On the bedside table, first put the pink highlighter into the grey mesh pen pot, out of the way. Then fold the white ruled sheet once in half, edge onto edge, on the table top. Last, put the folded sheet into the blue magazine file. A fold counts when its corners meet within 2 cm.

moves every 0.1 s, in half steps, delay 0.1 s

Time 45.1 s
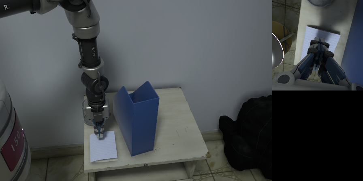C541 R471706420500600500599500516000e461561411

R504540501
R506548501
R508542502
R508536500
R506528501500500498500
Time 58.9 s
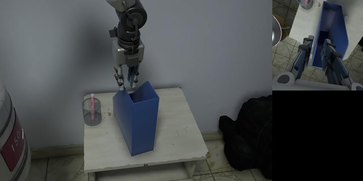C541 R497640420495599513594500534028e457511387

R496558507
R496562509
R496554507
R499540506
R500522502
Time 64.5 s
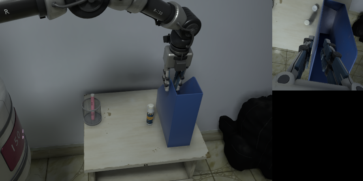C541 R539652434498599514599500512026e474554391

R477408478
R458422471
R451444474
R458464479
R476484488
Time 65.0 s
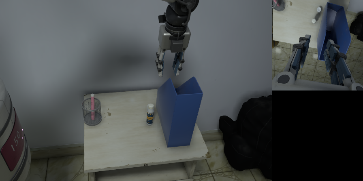C541 R532631428499599514599499512048e468528387

R493494496
hold
hold
hold
hold
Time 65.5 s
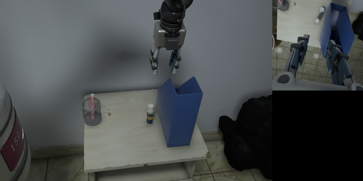C541 R528629427498599514599500512050e466524386

hold
R500500500
hold
hold
hold
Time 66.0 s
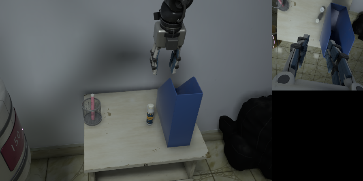C541 R529629427498599514599500512050e466524386

hold
hold
hold
hold
hold
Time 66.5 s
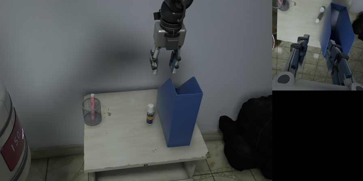C541 R529629427498599514599500512050e466524386

done
